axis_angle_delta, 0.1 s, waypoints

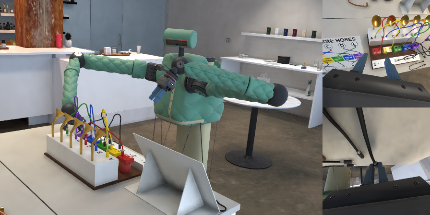R 653 -266 62, -59 -32 -74, 48 -88 0, 12. L 639 399 399, 58 -21 -79, -34 -94 0, 50. Base. Camera 1753 1642 780, -66 -71 -25, -74 67 6

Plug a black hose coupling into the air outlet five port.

right position: 0.1 0.0 3.5; rotation: 0.39 -0.90 0.21 4.7; gripper: 0.0
left position: -0.7 -4.1 2.4; rotation: -0.29 -0.35 0.89 0.3
base: 0.0 0.0 0.1
